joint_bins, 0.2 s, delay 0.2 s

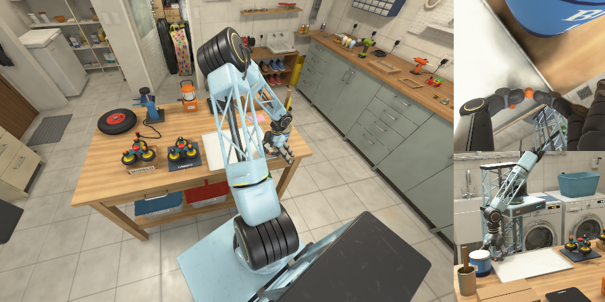R joints 14 50 -47 118 59 40 50, 419 -441 892, 0 0 -100, -87 -50 0, 14, tips 0 -21 158, 30 125 157, 0 17 160, -30 125 157. Torso joints 565. Camera 4 159 1712, 54 -37 -76, -56 -83 0

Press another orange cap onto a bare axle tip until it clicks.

128 128 128 128 128 128 128 0 128 131 127 128 124 132 128 123 125 128 122 133 128
